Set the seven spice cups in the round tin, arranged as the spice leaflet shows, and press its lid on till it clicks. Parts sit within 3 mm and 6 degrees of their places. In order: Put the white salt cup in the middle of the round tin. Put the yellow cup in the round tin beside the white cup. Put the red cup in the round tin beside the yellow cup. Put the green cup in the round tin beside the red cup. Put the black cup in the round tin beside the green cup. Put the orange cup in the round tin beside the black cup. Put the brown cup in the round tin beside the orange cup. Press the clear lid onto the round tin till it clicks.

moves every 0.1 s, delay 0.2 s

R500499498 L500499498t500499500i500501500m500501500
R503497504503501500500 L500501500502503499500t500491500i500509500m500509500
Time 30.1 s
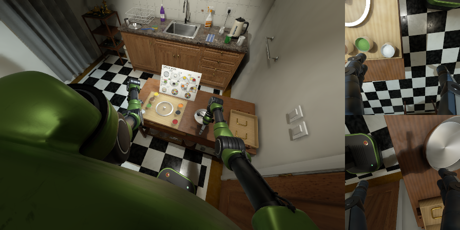C559 R563709350500600500549500587126t500425646i512574647m488574647e562627283 L420709394500600500451500413126t500575645i512426647m488426647e446636326

R508496514508503499500 L500505503505507497500t500488500i500512500m500512500
R518489527516505498500 L501510503509515494500t500489500i500511500m500511500
R528481538522507496500 L503514501511522491500t500489500i500511500m500511500
R537470543526509496500 L505517495512528489500t500489500i500511500m500511500
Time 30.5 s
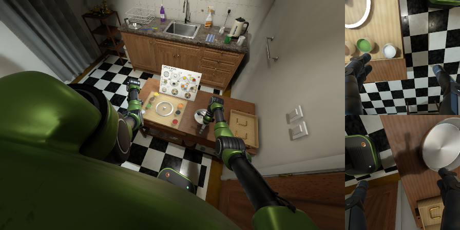C559 R565708355501600507551494586126t500425646i512574647m488574647e563627283 L420710395503600504446505416109t500564646i512438647m488438647e446637324

R542462542527510495500 L507516490512531489500t500489500i500511500m500511500
R546455536527510495500 L507514483511533490500t500489500i500511500m500511500
R547451530526509495500 L506512478510534492500t500489500i500511500m500511500
R548447523524509494500 L505509473509535494500t500498500i500502500m500502500
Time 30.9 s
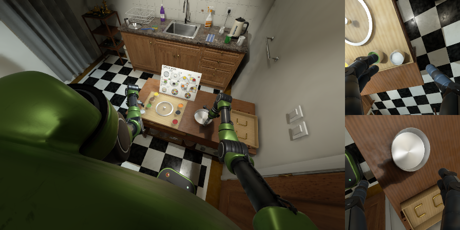C559 R577697370508594535558468575126t500425646i512574647m488574647e567631278 L423716393518597513423522440083t500551646i512450647m488450647e447644313

R547444517523509494500 L504507469508536495500t500489499i500508499m500508499
R547441511522509494500 L503505465507536497500t500499500i500501500m500501500
R546440504522508494500 L502503462507536499500t500489499i500509500m500509500
R544438498521508493500 L501501460506536502500t500501500i500501500m500501500
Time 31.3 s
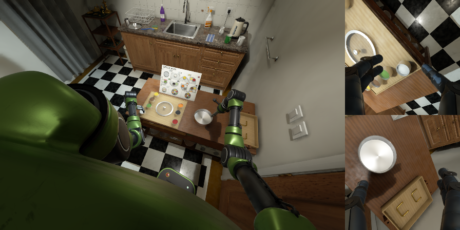C559 R595677378519579558562444555126t500425646i512574647m488574647e571635273 L424719383531594511407532482067t500542646i512458647m488458647e449650299

R542437492520508493500 L499499458506536504500t500501500
R541436487519508493500 L497496456505536506500
R539437482519507493500 L495494455505535508500
R536436478518507493500 L494491456504535510500
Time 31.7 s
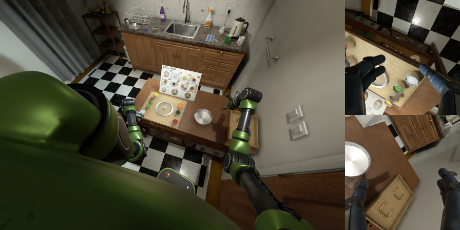C559 R607658377529564571562431537126t500425646i512574647m488574647e573638267 L424719371531595505406529517065t500541646i512460647m488460647e453654284

R533437473518507492500 L492488456504534513500
R530436469517508492500 L490484457504534515500
R528438466517508492500 L488481458504533517500
R523443467515507492500 L488480463503529516500
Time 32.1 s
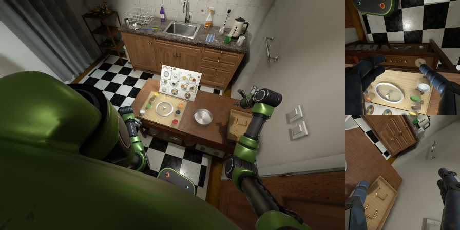C559 R620635369541544580557419515126t500425646i512574647m488574647e575642261 L421715356517599500420514558065t500542646i512459647m488459647e458656268

R517454471513505493500 L490482470502523515500
R511469479509504495500 L493487480501515511500
R506483488 L496492489
hold
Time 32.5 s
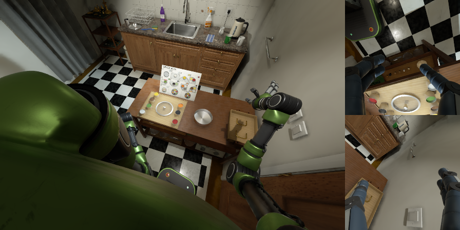C559 R626620360548530582552415500126t500425646i512574647m488574647e576644257 L417710347501600500435501576065t500542646i512459647m488459647e464654256

L499499499500501500500
hold
hold
hold
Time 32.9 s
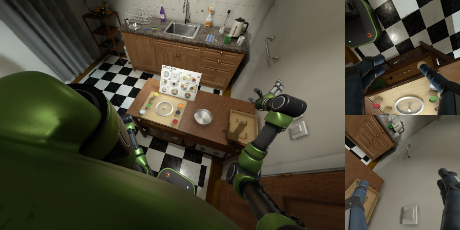C559 R626619360549529582552414499126t500425646i512574647m488574647e576644256 L417709346500600500437500577065t500542646i512459647m488459647e465654255

hold
hold
R499499498 L500500498
hold
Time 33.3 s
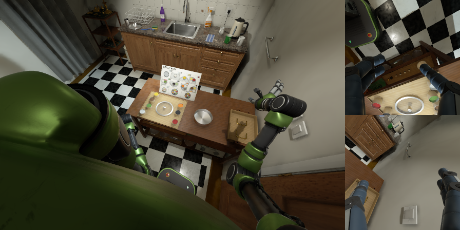C559 R626619359549529582552414499126t500425646i512574647m488574647e576644256 L417709346500600500437500577065t500542646i512459647m488459647e465654255

hold
R500499498 L500499498
hold
R500499498
hold
B501500500
B506503500
B515507500
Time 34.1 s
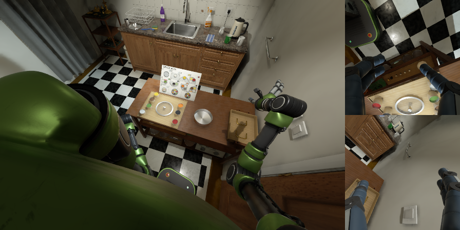C559 R626619359549529582552414499126t500425646i512574647m488574647e576644256 L417709346500600500437500577065t500542646i512459647m488459647e465654255

B526512500
B536516500
B545519500
B551522500
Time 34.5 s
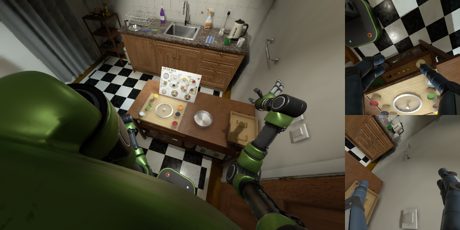C559 R626619360549528582552414499126t500425646i512574647m488574647e576644256 L417709347500600500437500577065t500542646i512459647m488459647e465654254

B554524499
B555524499
B555524500
B552523500
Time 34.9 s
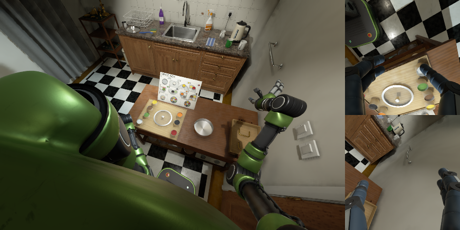C559 R626619359549529582552414500126t500425646i512574647m488574647e576644255 L417709346500600499437500577065t500542646i512459647m488459647e465654254

B547521500
B541518500
B533514500
B523510500
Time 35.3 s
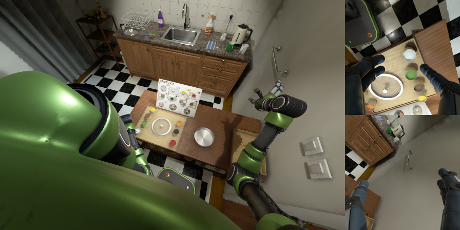C559 R626619359549529582552414500126t500425646i512574647m488574647e576644253 L417709345500600499437501577065t500542646i512459647m488459647e465654251

B511505500
hold
hold
hold
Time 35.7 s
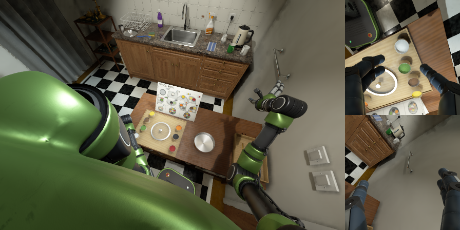C559 R626619358549529582552414500126t500425646i512574647m488574647e576644253 L417709344500600499437501577065t500542646i512459647m488459647e465654252

hold
hold
hold
hold
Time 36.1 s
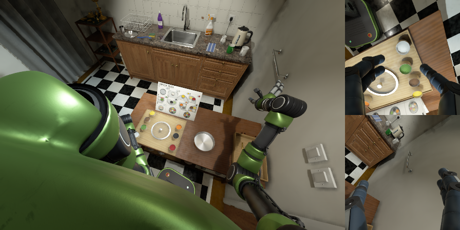C559 R626619360549529582552414499126t500425646i512574647m488574647e576644257 L417709347500600500437500577065t500542646i512459647m488459647e465654256

hold
hold
hold
hold
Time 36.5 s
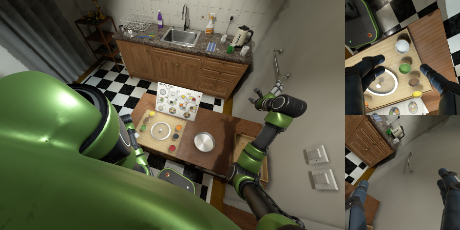C559 R626619359549529582552414499126t500425646i512574647m488574647e576644256 L417709346500600500437500577065t500542646i512459647m488459647e465654254

hold
hold
R500502499 L500502499
R499507498e500508500 L500508498e500508500
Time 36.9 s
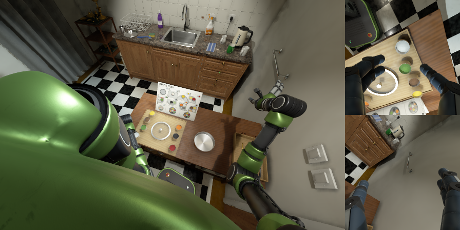C559 R626619359549529582552414499126t500425646i512574647m488574647e576644256 L417709346500600500437500577065t500542646i512459647m488459647e465654254

R499516497e500517500 L500517498e500517500
R499525498e500525500 L499526498e500525501
R500531499e499529499 L499531499e499528501
R500532500e499529499 L500531500e499528501
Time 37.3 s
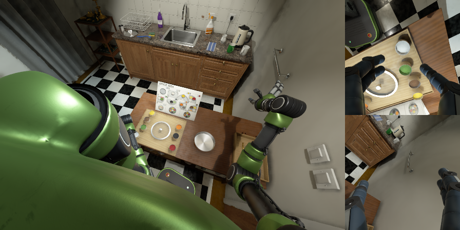C559 R626620359549529582552414499126t500425646i512574647m488574647e576644256 L417710346500600500437500577065t500542646i512459647m488459647e465654255

R500531499e499529499 L500530500e499528500
R500528499e500528500 L500528499e500528500
R500527498e500528500 L499527499e500528500
R500525498e501527501 L500526499e500528500
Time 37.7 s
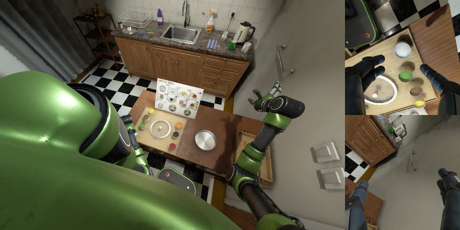C559 R626621359549529582552414499126t500425646i512574647m488574647e576645255 L417711346500600500437500577065t500542646i512459647m488459647e465654254

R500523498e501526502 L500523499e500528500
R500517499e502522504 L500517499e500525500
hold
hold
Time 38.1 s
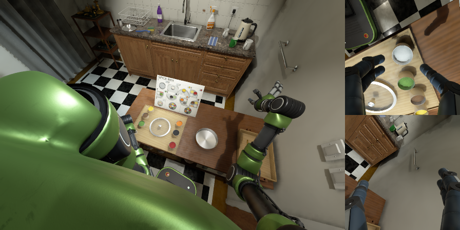C559 R626620359549529582552414499126t500425646i512574647m488574647e576644256 L417710346500600500437500577065t500542646i512459647m488459647e465653255

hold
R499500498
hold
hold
